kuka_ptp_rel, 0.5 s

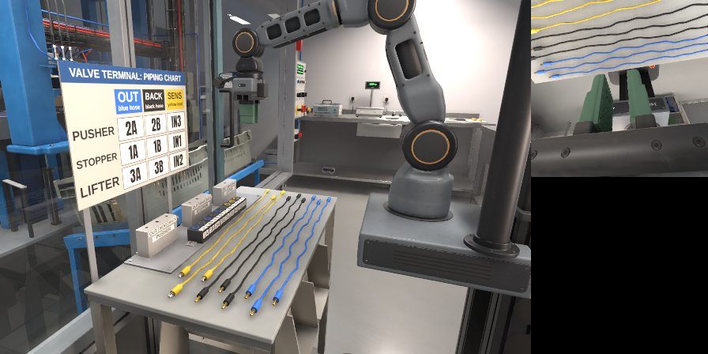R joints -4 14 93 0 73 2, 501 30 329, 0 0 -100, 3 -100 0, 19. Torso joints 524. Base. Camera 139 861 408, 34 -90 -26, -93 -36 1

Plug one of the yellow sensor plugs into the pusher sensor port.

PTP_REL {A1 -2.53, A2 7.40, A3 -9.44, A4 3.06, A5 10.16, A6 15.11}
